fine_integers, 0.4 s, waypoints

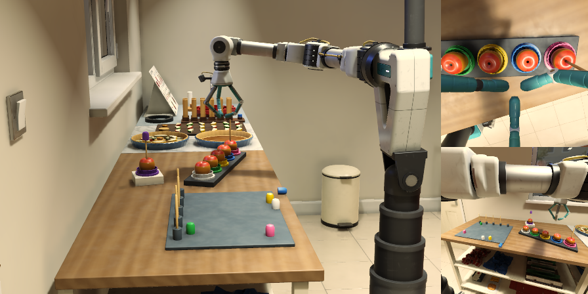R 491 -641 972, 0 -1 -100, -77 -64 1, 18, tips 0 -15 167, 14 8 167, -13 8 167. Base. Camera 571 1596 1379, -3 -98 -22, -100 3 -1
49109,-64085,97217,28407,-13261,26,1783,0,-1492,16738,1372,772,16720,-1317,777,16730,0,0,0

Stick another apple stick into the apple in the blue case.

53992,-47410,97170,28472,-13283,-73,1780,0,-1497,16733,1354,752,16707,-1304,752,16721,0,-23,-1
